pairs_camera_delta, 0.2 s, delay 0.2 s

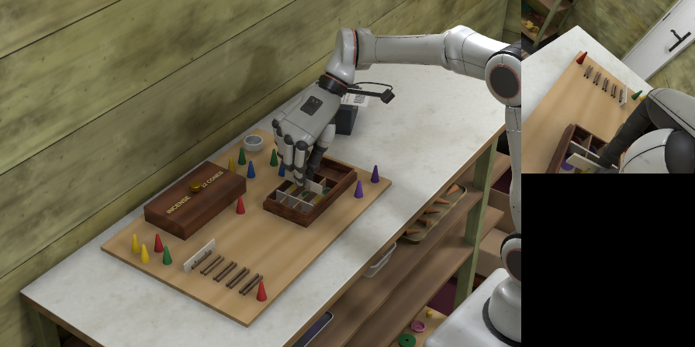R 91 8 1855, -10 81 58, -69 36 -63, 0, tips 22 56 177, 24 75 178, 9 64 89, -15 61 80, -31 60 72. Camera 1182, -2 -81 -59

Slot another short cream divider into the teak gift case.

position x=+0 y=+5 z=+4 rotation rx=+0.7 ry=+0.0 rz=+0.8 grip=+1 thumb thumb_x=+3 thumb_y=+15 thumb_z=-5 index index_x=+2 index_y=-15 index_z=-5 middle middle_x=+0 middle_y=+0 middle_z=+0 ring ring_x=+0 ring_y=+0 ring_z=+0 little little_x=+1 little_y=+0 little_z=+0
